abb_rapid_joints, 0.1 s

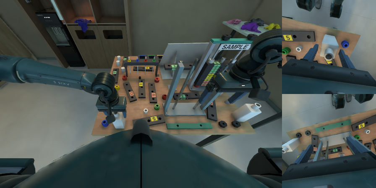R joints 115 76 -107 129 -81 92 -128, 335 -300 232, 0 0 -100, -1 100 0, 110. L joints 95 38 -110 127 -98 74 -91, 331 118 115, 1 0 -100, 1 100 0, 68. Torso joints 379. Base. Head 0 50. Camera 106 0 543, 64 0 -77, 0 -100 0
T_ROB_R: MoveAbsJ [114.8,75.9,-107.2,129.4,-81.3,91.8,-127.8], vmax, fine, tool0;
T_ROB_R: g_MoveTo 110.0;
T_ROB_L: MoveAbsJ [94.6,37.9,-110.2,126.7,-98.1,74.1,-91.1], vmax, fine, tool0;
T_ROB_L: g_MoveTo 68.4;
Set_torso [379.2];
Set_base [0.0,0.0,0.0];
Set_head [0.0,50.0];

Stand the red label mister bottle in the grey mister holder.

T_ROB_R: MoveAbsJ [114.5,76.0,-107.5,129.5,-81.7,91.4,-127.8], vmax, fine, tool0;
T_ROB_L: MoveAbsJ [93.1,37.6,-111.2,126.1,-100.3,73.1,-90.8], vmax, fine, tool0;
Set_torso [381.9];
Set_head [0.1,49.9];
